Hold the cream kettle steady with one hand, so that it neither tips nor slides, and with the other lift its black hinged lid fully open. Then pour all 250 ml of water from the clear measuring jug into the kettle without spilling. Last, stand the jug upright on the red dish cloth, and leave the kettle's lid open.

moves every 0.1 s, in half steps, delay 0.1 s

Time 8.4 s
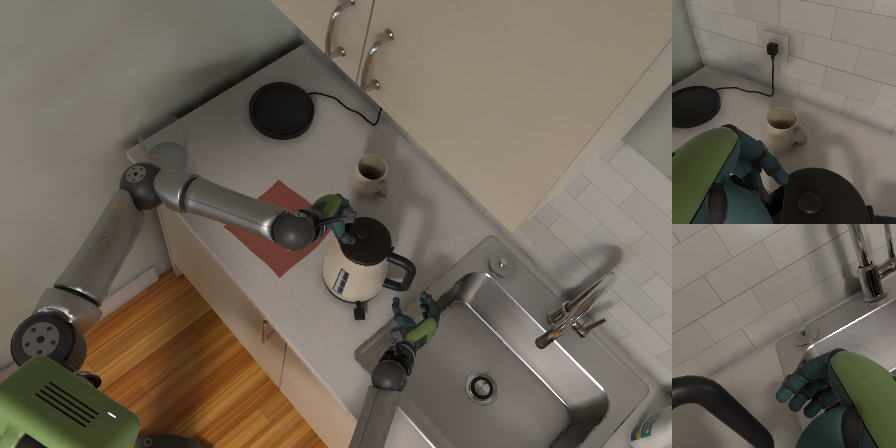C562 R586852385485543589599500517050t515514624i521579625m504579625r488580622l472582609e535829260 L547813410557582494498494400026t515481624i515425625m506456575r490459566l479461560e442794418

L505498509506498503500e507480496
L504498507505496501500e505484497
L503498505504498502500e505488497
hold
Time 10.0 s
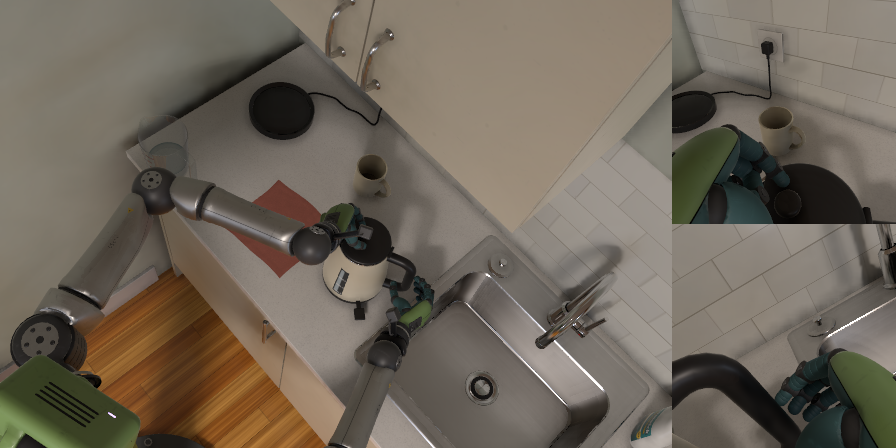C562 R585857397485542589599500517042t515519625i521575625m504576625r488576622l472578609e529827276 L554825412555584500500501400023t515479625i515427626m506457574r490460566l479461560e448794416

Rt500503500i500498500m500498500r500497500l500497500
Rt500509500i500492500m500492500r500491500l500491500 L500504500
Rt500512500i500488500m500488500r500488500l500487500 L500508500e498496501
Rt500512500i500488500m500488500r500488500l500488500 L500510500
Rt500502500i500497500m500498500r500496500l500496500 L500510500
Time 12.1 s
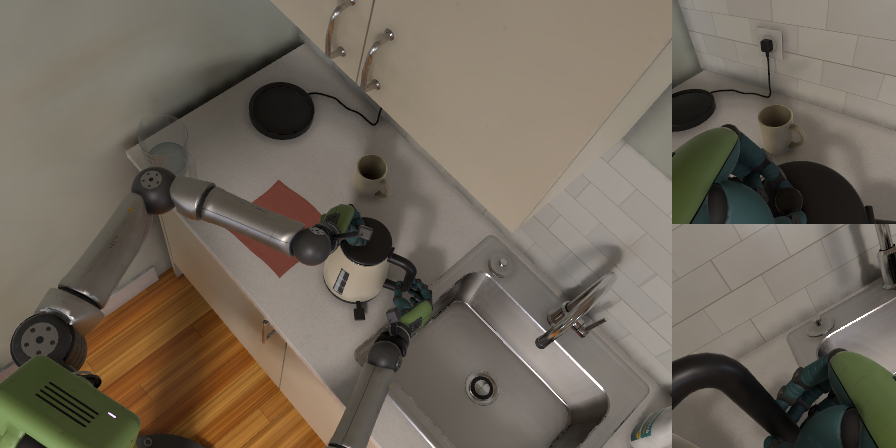C562 R585857397485543589599500517017t515532623i521563625m503566625r487562621l472562609e529827275 L554826412555584500499500400005t517467624i516438625m506456571r490460563l479461557e447793416

Li505525489m500500497r500500497l500499498
Lm500500497l500500498
Lm500500497r500500497l500500498
Rt502523491r501497499
Lm500500497r499499498l500499498
hold
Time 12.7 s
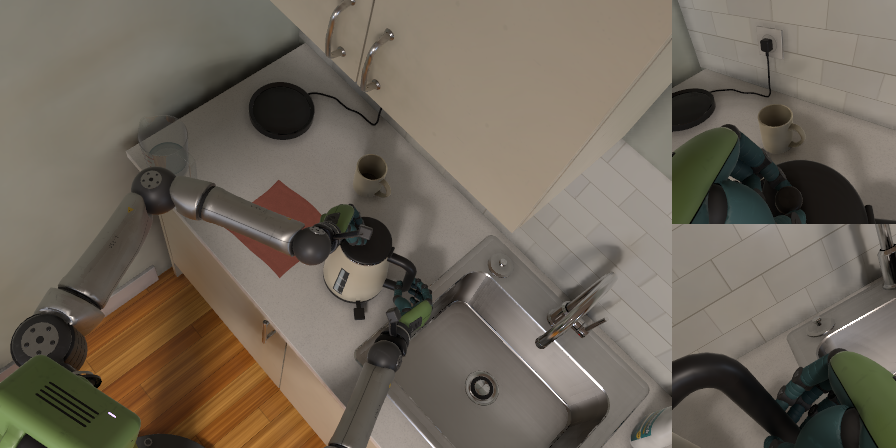C562 R585857397485543589599500517017t515532623i521563625m503566625r488561621l472562609e529827276 L554826412555584500499500400004t517466624i515439625m507456565r490460558l479460552e447793416

hold
Lm500499499r500499499l500499499
hold
L497498499
Li505526489r500498499
hold
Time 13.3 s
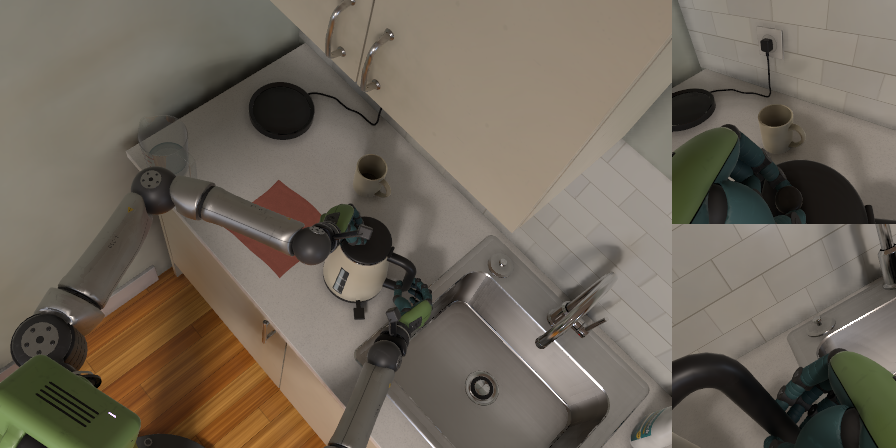C562 R585857397485543589599500517017t515532623i521563625m503566625r488561621l472562609e529827276 L554826412555584500499500400004t517466624i515439625m507455563r490458556l478458551e447793416

hold
R503502498 L496496500501500502500
R507506496 L492494502502502503500
R511510491 L489492504505502504500
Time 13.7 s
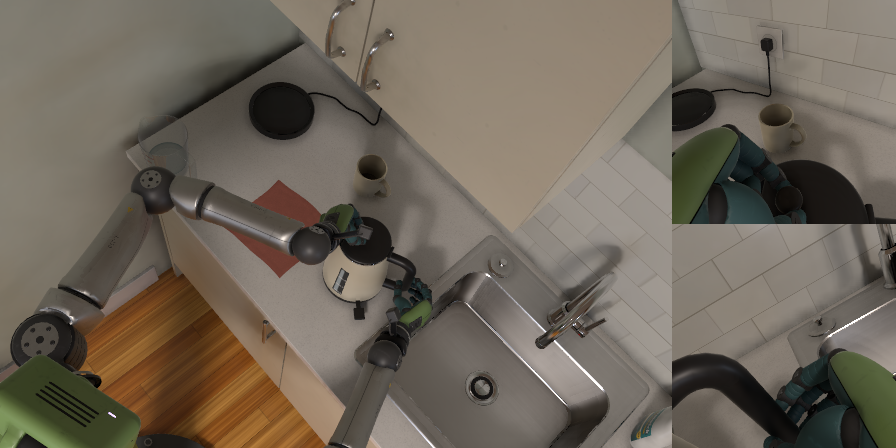C562 R585857397484542589598500517017t515532623i521563625m504565625r488561621l472562609e529826276 L554826412554584499499500400004t517466624i515439625m507455563r490457556l478458551e447793416

R513512490 L489488504506500506500
R514510489m501494498 L493482504508498509500
L497476502510498513500t498474489i505524489
L500470500513500513500
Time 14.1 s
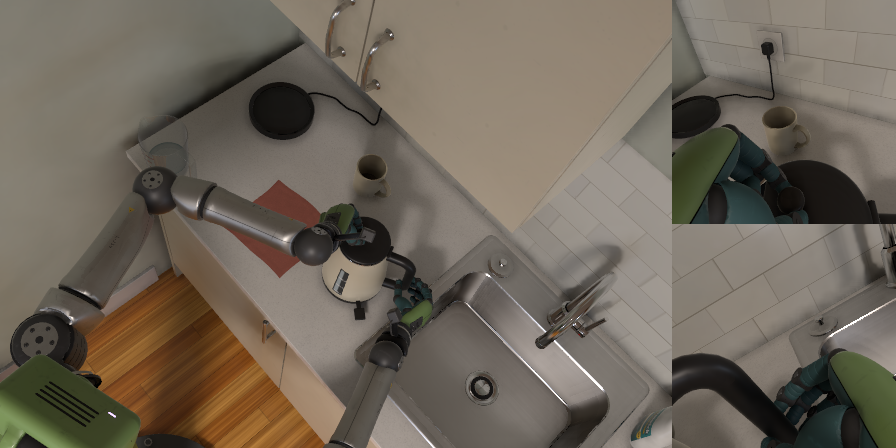C562 R586858398484542589598500518017t517531624i522562625m504564624r488559621l472562609e529825277 L553824412549587502498504400005t519467624i516441625m507455563r490457556l478458551e448792415

R510508489t499526490i499489496m500495498r500499500 L503476501514500515500i504521490
R507506491 L506476499513500518500t495474489
R503504494 L510476497513500518500
L509486499509500511500
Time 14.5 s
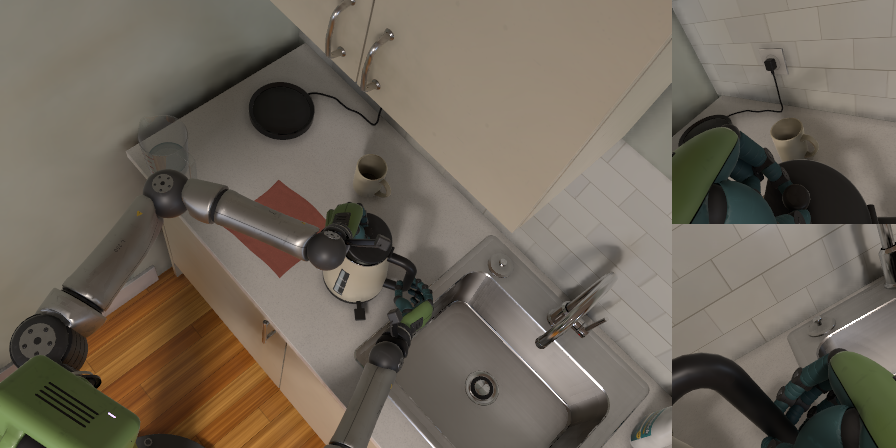C562 R586858397484542589598500518017t517531624i522562625m504564624r488559621l472562609e529825276 L555820411538592510496512401004t521467624i519442624m507455563r490457556l478458551e454788412

hold
Rt498525490r500498499
L498498504
R502504496t498520493i499491497m500496499 L499498503503500501500t496480493i500518492
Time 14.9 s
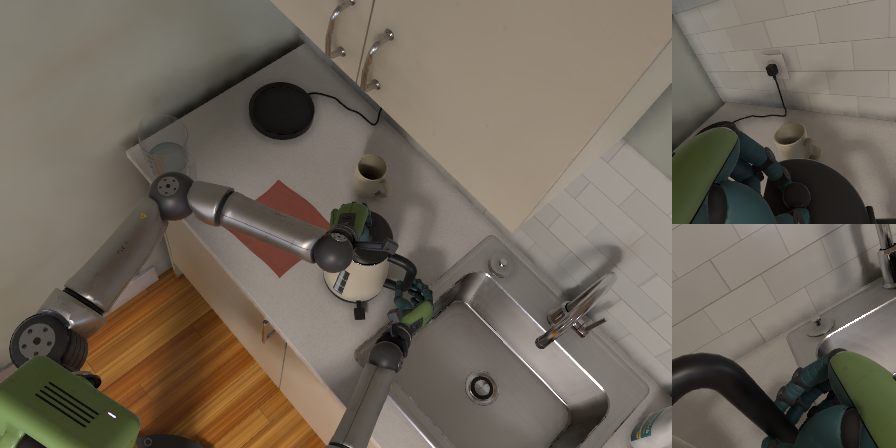C562 R586858397484542589598500517017t516531624i522562625m504564624r488559621l472562609e529826276 L556819411535593512496514401003t521466623i520442624m507455563r490457556l478458551e457787410

R499502498t499508498i500497499m500498500r500499500 L508490498508500509500t498492498i500507498
R497500499t501500500i501500500m501500500r501500500 L520482491514502520500t500501500i501500500
R496498500i500499500m500500499r501500500 L529478485520504526500t501501500i501499500
R495496503t500501500 L532482483519504528500t501501500e556470449
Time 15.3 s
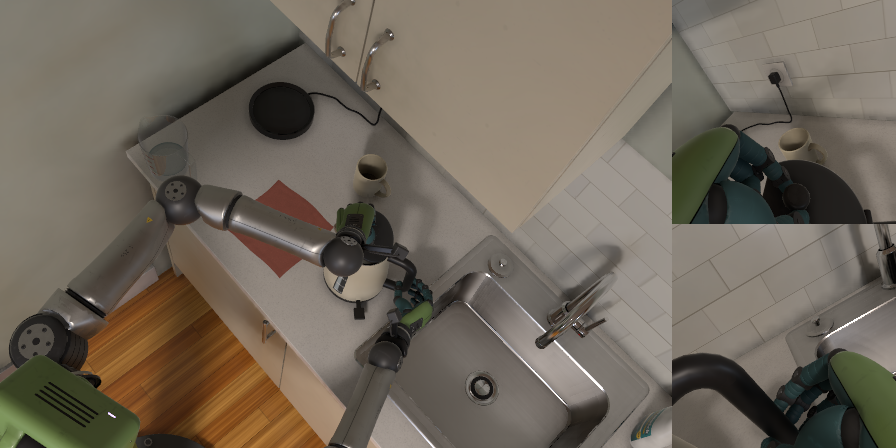C562 R586858397485543589599500517020t517530624i522564625m505565625r488559621l472562609e529826276 L558816410527595518493521402005t520468624i519440625m507455563r490457556l478458551e461785406

Rm500499500 L532484483520504530500
Rr500499500 L532486483520506530500
Rm500498500 L534490482520506530500t501499499
Rt500502499r499499500 L532492483518506531500
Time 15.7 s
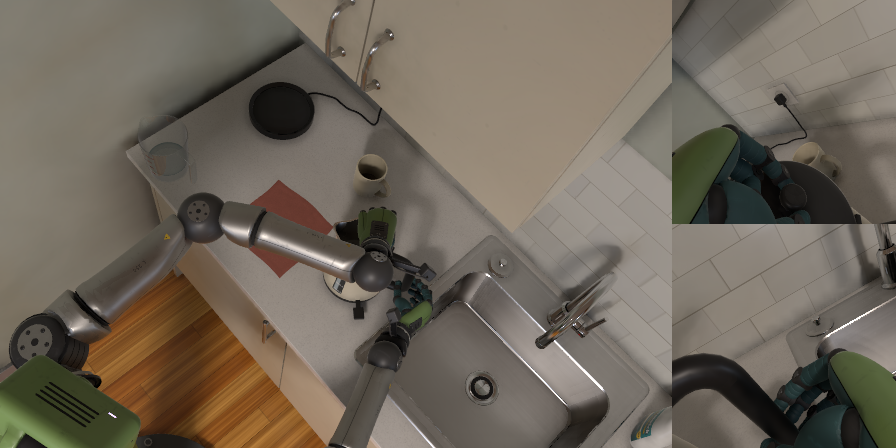C562 R585858397485543589599500517021t516529624i522564625m504566625r488560621l472562609e529827275 L564812407506595532484532407007t520469624i519439625m507455563r490457556l478458551e473779395

Ri500497499 L530496484516506528500
Rt500503499m500497499r500498499 L529498485515506526500
L524500486513506522500t495499500i496499500m500501511r500503510l501503509
Rt499502500i499499500m500499500r500501500 L521502488510504517500t496495499i497503499m500501509r500503508l501503507
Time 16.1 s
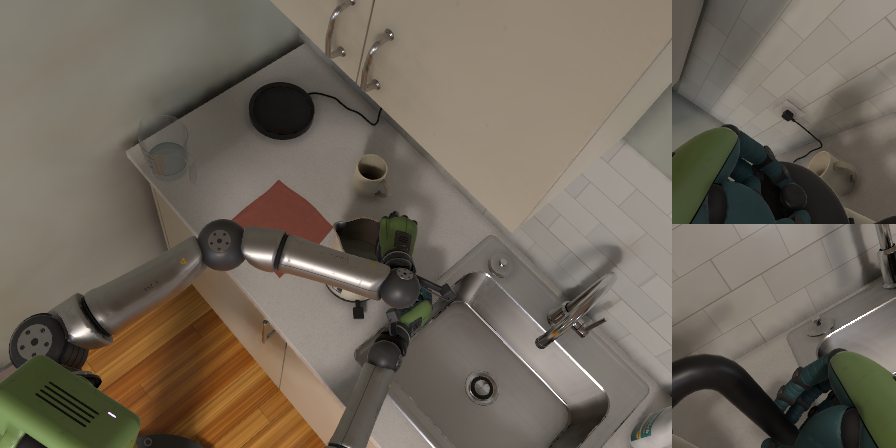C562 R585857397485543589599500517020t516529624i522564625m504565625r487559621l472562609e529827276 L570811405489590543473539412007t520469623i519438625m507455563r490457556l478458551e483779381

Rt500506499i499497500 L515502494508504514500t497493499i498506498m500500503r500501503l500500502
Rt500508498i499496499 L513502495507504512500t499495499i500506498m500500497r500500497l501500498
Rm500498500l501499500 L510500494505502509500t500497500i500505499l501499498
Rt500504499i500497499 L506500494503502505500t500499500i500502499m500500497r500499498l500499498
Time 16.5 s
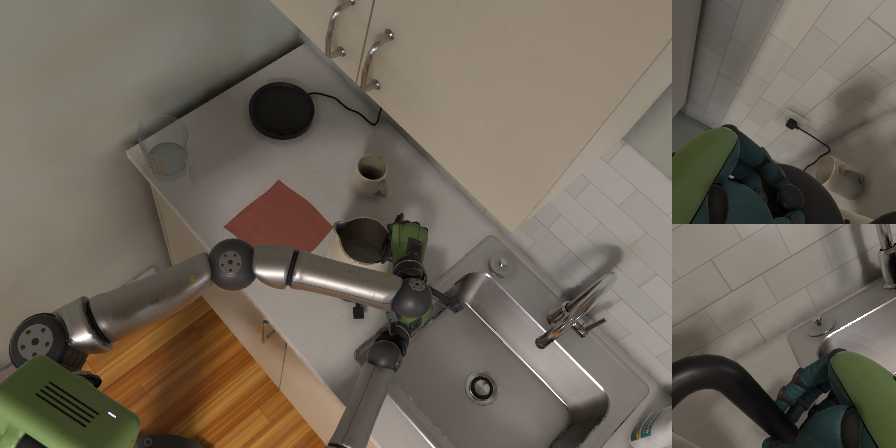C562 R585857397485543589599500517019t515531624i521564625m504566625r487561621l472562609e529827276 L573811403480585548466540415004t515466623i516438625m507456569r490459561l479460555e488781372

L505500497502502503500t501500500i500501500m500500498
Rt500502500 Lt500501500i500501500m499500500r500499500l500500501
Ri500498500m500498499r500501500 Lt500501500i500501500m500500502r500500502
Rt501502500 Lt500501500i500501500m500500503l500501502
